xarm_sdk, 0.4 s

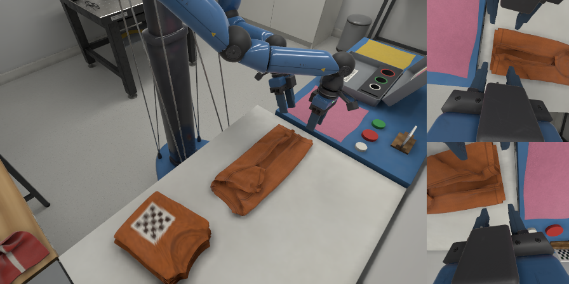R 517 134 105, 0 -10 -99, 1 99 -10, 44. L 401 135 110, 50 -9 -86, 0 -99 10, 44. Base. Camera 720 -577 738, -47 47 -75, 71 70 0
right.set_servo_cartesian([516.9, 133.7, 104.8, -174.0, 0.1, 179.7])
right.set_gripper_position(400)
left.set_servo_cartesian([401.2, 134.8, 110.5, 173.2, -29.7, 3.5])
left.set_gripper_position(394)
base.move(0.0, 0.0, 0.0)

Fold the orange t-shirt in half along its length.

right.set_servo_cartesian([516.6, 133.4, 66.1, -174.0, 0.1, 179.7])
left.set_servo_cartesian([401.2, 134.9, 71.6, 173.2, -29.7, 3.4])
base.move(0.0, -0.1, 0.0)
